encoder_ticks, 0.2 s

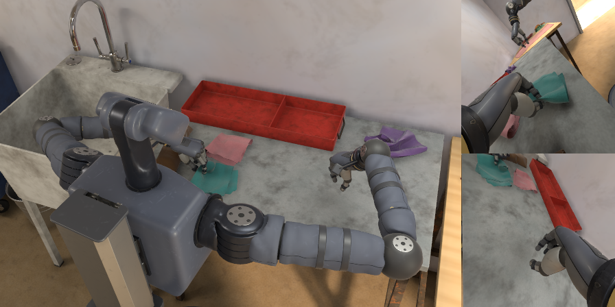R joints 81 76 -81 104 106 -58 -31, 498 -318 98, -1 -1 -100, 58 81 -1, 12, tips 15 28 124, 15 66 125, 7 44 74, -10 40 66, -21 39 60. L joints 58 65 -77 118 109 -37 -48, 420 121 30, 6 -31 -95, -17 93 -32, 0, tips 15 -42 123, 16 -57 124, 7 -45 63, -10 -43 56, -22 -42 51. Torso joints 607. Base. Camera -476 -555 1141, 62 38 -68, 48 -88 -6
2965,2911,1124,3236,3253,1384,1694,12,15,28,124,15,66,125,7,44,74,-10,40,66,-21,39,60,2710,2786,1177,3395,3288,1633,1504,0,15,-42,123,16,-57,124,7,-45,63,-10,-43,56,-22,-42,51,607,0,0,2048

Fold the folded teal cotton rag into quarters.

2965,2911,1124,3235,3253,1384,1693,12,15,27,124,15,65,125,6,43,73,-10,40,66,-21,39,60,2681,2788,1199,3367,3356,1612,1405,0,17,-59,116,19,-38,116,7,-45,63,-10,-43,56,-21,-42,51,607,0,0,2048
